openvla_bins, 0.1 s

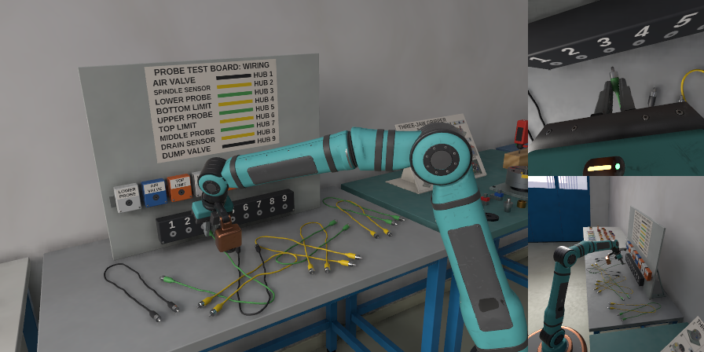R -164 167 1200, -16 74 66, 89 -18 42, 13. Base. Camera 582, -5 -95 -30

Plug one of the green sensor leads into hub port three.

127 128 129 128 128 128 0 128 128 128
